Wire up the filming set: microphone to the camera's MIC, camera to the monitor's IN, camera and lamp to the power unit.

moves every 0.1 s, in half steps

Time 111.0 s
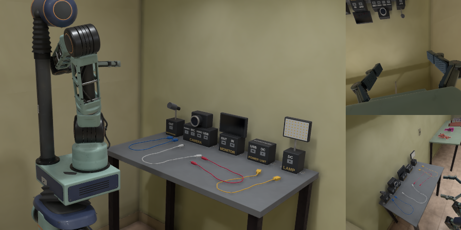C514 R425546675555506584416512554138e427514544

hold
R500496500
R500484500e500484500
R500470500e499466502
R500458500e500456500
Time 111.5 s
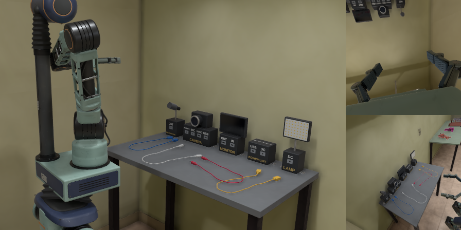C514 R425541675554506584416512554138e427510544

R500448500e502458497
R500448500e502458497
R500454500e501458498
R500456500e500458500
R500458500e499456502
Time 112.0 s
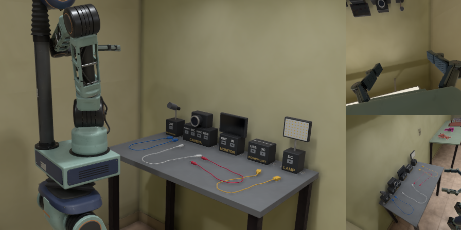C514 R425527675554506584416512554138e427499543

R500458500e499456502
R500460500e499458502
R500460500e500458500
R500466500e499458502
R500478500e497464505
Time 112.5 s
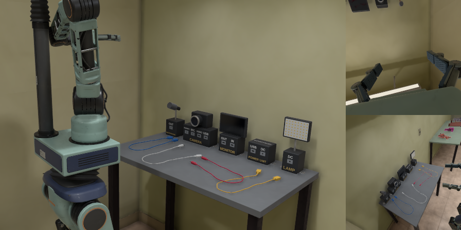C514 R425517675554506584416513553138e427487544

hold
hold
R500500500
hold
hold
B502501500
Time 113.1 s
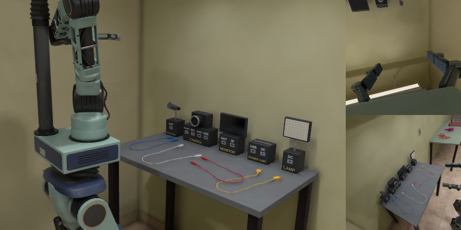C514 R425517675555506584416513554138e427485544

B511504500
B525510500
B539515500
B548519500
B553521500
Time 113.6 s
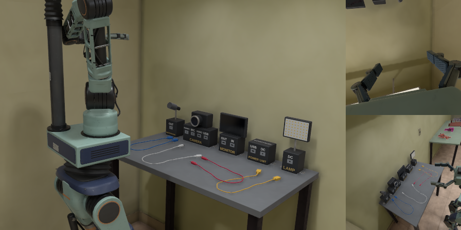C514 R434517691554506584416512554138e435485558

B551521500
B546519500
B536514500
B524509500
B510504500
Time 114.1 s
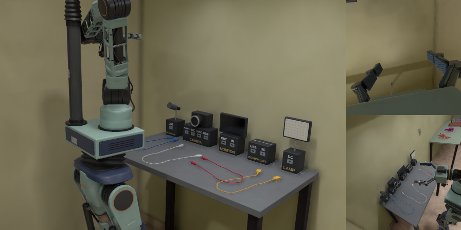C514 R445517711555506584416512554138e447485579

hold
hold
hold
hold
hold
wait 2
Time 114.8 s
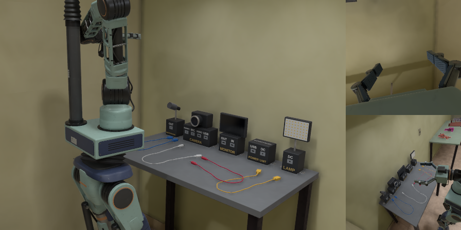C514 R444517710554506584416513554138e447485579

R503504499499500502500
R509514501498504506500
R521528502496508514500
R529544503492510519500
R540558498490514527500
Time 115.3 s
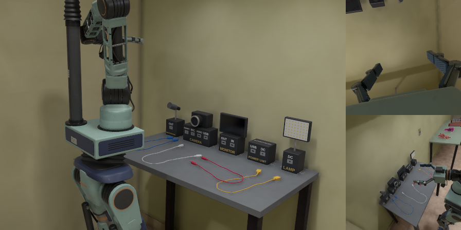C514 R448523711557514581418507557138e446484581

R547572495490518534500
R552586491490524541500e486492517
R553598485488530547500e482492520
R551604476489534553500e486492524
R546610470493540558500e490490527
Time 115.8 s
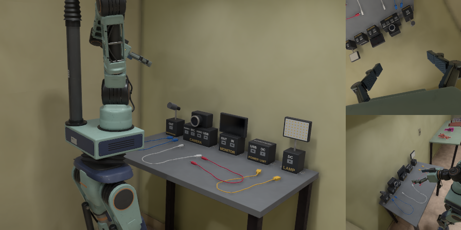C514 R462547707563546563436483575138e443482586

R539612466496546564500e489488531
R531610463499552567500e492488533
R524606460504560570500e493490536
R515600462509566570500e495490537
R508588469513574571500e498490539
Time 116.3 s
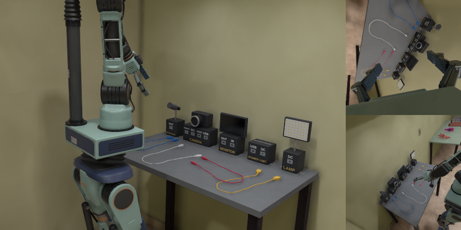C514 R470576698546581536501459591138e441479595

R507578478518582571500e500492540
R510564488521590569500e501494542
R520552499526596565500
R535540509530604560500
R553530511531608554500
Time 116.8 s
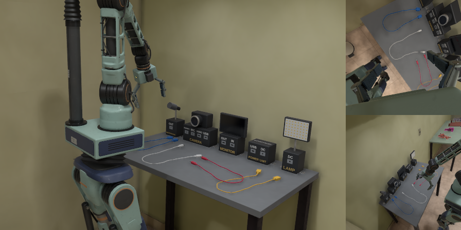C514 R475593696515594530588473539138e442477607

R574522511533610548500
R597518502532614543500
R618514489533618536500
R631514469532618531500
R641518454530616520500
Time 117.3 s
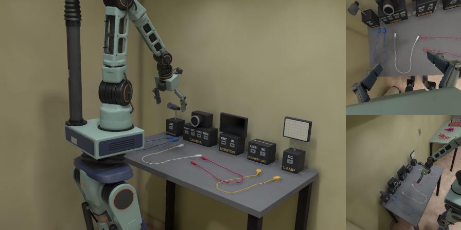C514 R503598694518589543576515436138e446477617

R627532467517590499500
R585544506502544479500
R539546547492504468500
R512544565491488466500
R495540569495484468500
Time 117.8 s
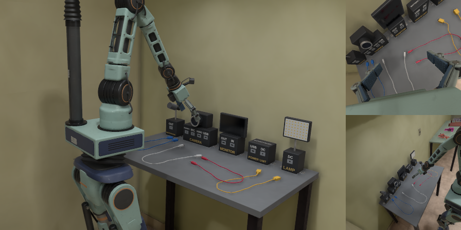C514 R523608697546581536548511413138e455480637

R484534568499484473500e528524571
R477530568501484477500e527526561
R474526562503486481500e523526556
R469524554505486484500e519526548
R469520547506488487500e517524543
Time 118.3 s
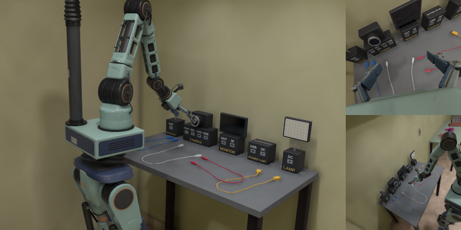C514 R518617714557570543559501419138e461487654

R473516537505490492500e513520535
R477512531504492493500e511516527
R480510523503494495500
R486508515504496498500
R492504509
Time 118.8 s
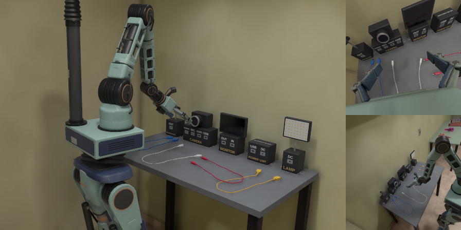C514 R512620721559565549564500423138e464491661

hold
R499500502
hold
hold
R513514494498508499460
R529532488497516501460
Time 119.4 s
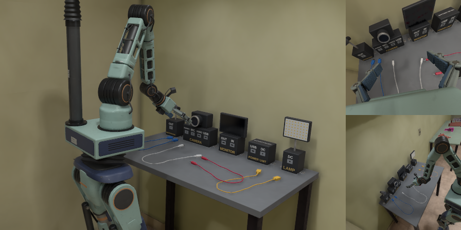C514 R513621721560565548562500422138e464492663

R545558482497526505460
R558578474496532507460
R559588472496534507460
R557588475496532507460
R545576479498528506460
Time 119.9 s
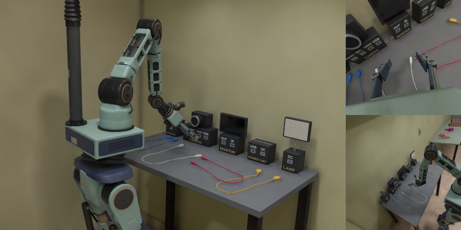C514 R528642715566570527538500408076e473508678

R532558485498522506460
R519540489498514503471
R511528495499506502500
R504514498
hold
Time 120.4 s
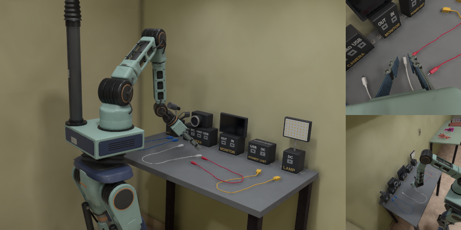C514 R533652713567572519527500404033e477517683

hold
hold
hold
R502510501500504500500e508512505
R505524503500508500500
R508540503500510500500
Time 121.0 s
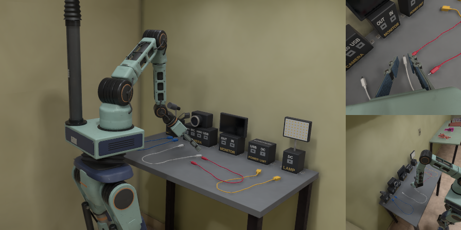C514 R533654713567572517525500403033e478519685

R505548503500508500500
R503538502500506500500
R502524501
R500512500
R498506499
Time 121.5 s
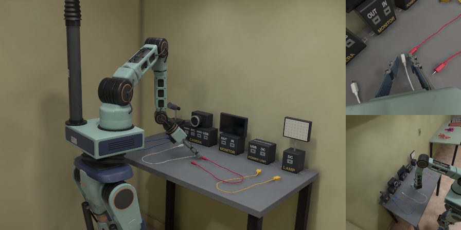C514 R534663714568572514520500402033e480527689

R500504500
hold
hold
R500502500500500500468
hold
hold
